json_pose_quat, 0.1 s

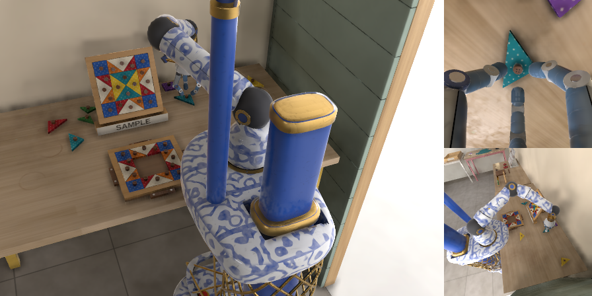R 591 1 45, -1 2 -100, 31 -95 -2, 31, tips 0 -23 146, 20 12 146, -21 12 147. Base. Camera -840 502 1107, 68 -31 -67, -39 -92 4
{"arm": {"position": [0.591, 0.001, 0.045], "rotation": [0.010, -0.988, -0.157, 0.005], "gripper": 0.031, "thumb": [0.000, -0.023, 0.146], "index": [0.020, 0.012, 0.146], "middle": [-0.021, 0.012, 0.147]}, "base": [0.000, 0.000, 0.000]}

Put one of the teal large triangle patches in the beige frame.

{"arm": {"position": [0.591, 0.002, 0.028], "rotation": [0.009, -0.987, -0.161, 0.005], "gripper": 0.022, "thumb": [0.000, -0.020, 0.146], "index": [0.017, 0.010, 0.146], "middle": [-0.016, 0.010, 0.147]}}
